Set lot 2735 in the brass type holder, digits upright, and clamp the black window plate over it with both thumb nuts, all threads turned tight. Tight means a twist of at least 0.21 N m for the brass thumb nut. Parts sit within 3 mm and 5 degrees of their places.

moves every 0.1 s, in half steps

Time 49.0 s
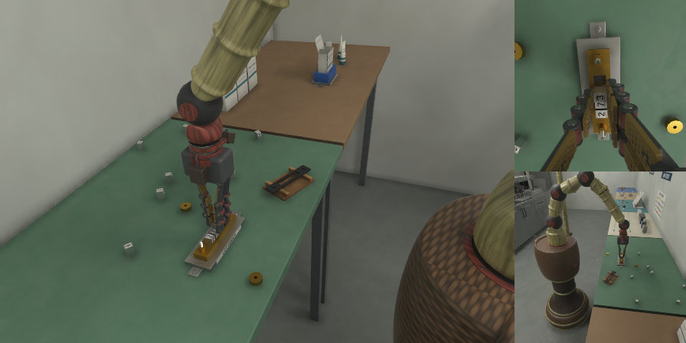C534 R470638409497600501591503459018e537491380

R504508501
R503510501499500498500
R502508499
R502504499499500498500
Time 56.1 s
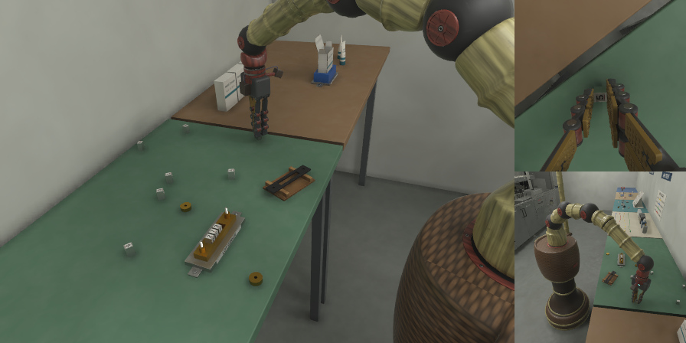C534 R494643521500600500553500415018e546530439

R498448486500498500500
R494420468502496499500
R491414444499494498500
R484430415500492500500
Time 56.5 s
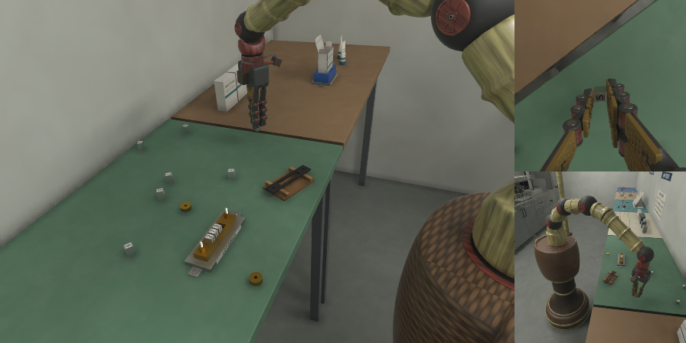C534 R493633517500600501555501416018e547518434

R479458391500488500500
R476486371497486499500
R473492366497484499500
R473496362497482499500
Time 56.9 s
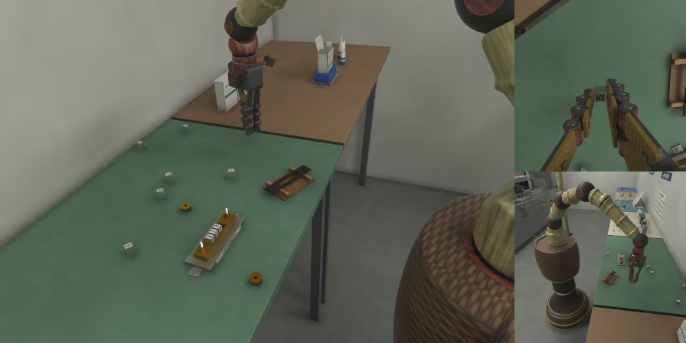C534 R488626492500600501563501422018e546504420

R473496360498480501500
R475496359498480501500
R475496361498480501500
R473496362497480499500
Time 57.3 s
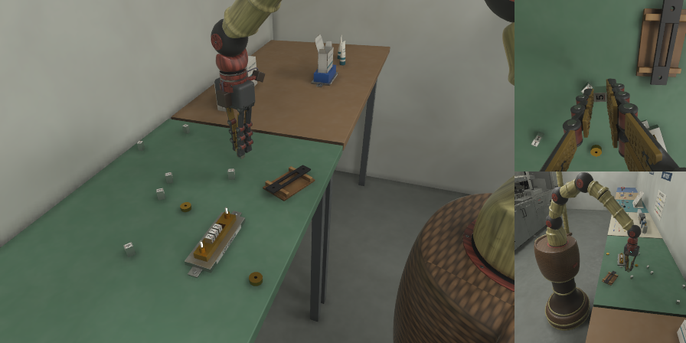C534 R482626463500600501573501432018e545494404

R473498362497478499500
R473498362498476501500
R475496365498476501500
R476496371498476501500
